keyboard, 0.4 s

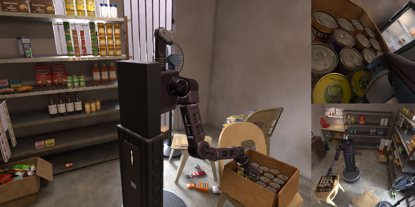R 541 737 867, 0 100 0, 98 0 -19, 38, tips 14 5 105, 13 74 105, 5 37 62, -9 33 56, -18 33 50. Base. Camera 1348, 0 30 95, 100 1 0

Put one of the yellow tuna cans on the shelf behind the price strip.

> x10 thumb 0 8 0 index 0 -3 1
